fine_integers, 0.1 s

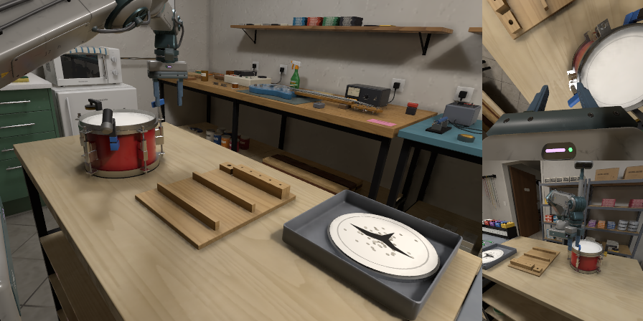R 616 357 193, 0 -1 -100, -96 29 0, 56. Base. Camera 198 -491 381, 60 70 -37, 77 -63 6
61647,35666,19297,18710,-25227,92,5567,0,0,0

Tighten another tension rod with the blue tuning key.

61133,37838,19302,19767,-24436,31,5581,-5,8,6
